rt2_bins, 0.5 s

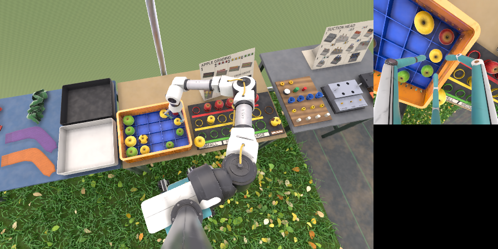R 505 -155 129, 0 0 -100, -21 -98 0, 62, tips 0 -37 199, 32 19 199, -32 19 200. Base. Camera 28 -30 1253, 33 -14 -93, -39 -92 0

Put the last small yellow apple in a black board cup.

0 128 128 73 128 128 128 164 128 128 128 128 128 128 128 128 128 128 128 128
